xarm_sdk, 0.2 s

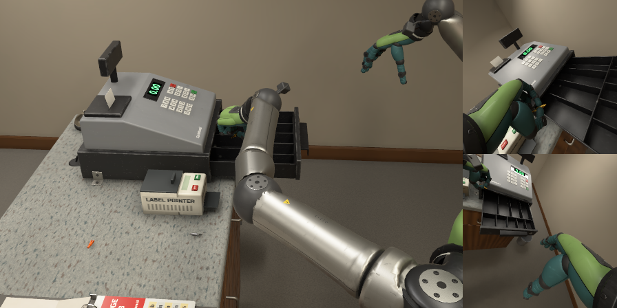R 596 -336 307, 0 0 -100, 99 16 0, 96, tips 15 -12 123, 21 106 124, 4 106 125, -13 107 122, -28 104 102. L 783 33 157, 21 -13 -97, -96 -23 -18, 0, tips 18 -36 106, 19 -54 108, 7 -44 65, -10 -43 57, -22 -41 52. Camera -163 743 874, 67 -49 -55, -60 -80 -2
right.set_servo_cartesian([595.6, -335.9, 307.4, -180.0, 0.1, 99.1])
right.set_gripper_position(850)
right.move_thumb(14.9, -12.0, 123.1)
right.move_index(21.1, 105.6, 124.2)
right.move_middle(3.9, 106.3, 125.3)
right.move_ring(-12.5, 106.7, 121.6)
right.move_little(-28.1, 104.3, 102.2)
left.set_servo_cartesian([783.3, 33.3, 156.6, -169.5, -10.3, -78.2])
left.set_gripper_position(0)
left.move_thumb(17.8, -36.4, 105.7)
left.move_index(19.2, -53.9, 107.6)
left.move_middle(6.7, -44.2, 65.1)
left.move_ring(-9.8, -42.5, 57.2)
left.move_little(-21.8, -41.4, 52.0)

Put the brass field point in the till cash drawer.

right.set_servo_cartesian([595.6, -335.8, 307.3, -180.0, 0.0, 99.1])
left.set_servo_cartesian([790.9, -18.2, 145.7, -166.7, -12.3, -75.8])
left.move_thumb(17.5, -39.7, 104.2)
left.move_index(19.8, -50.2, 105.5)
left.move_middle(6.7, -43.7, 65.4)
left.move_ring(-9.8, -42.8, 57.1)
left.move_little(-21.5, -41.4, 52.0)
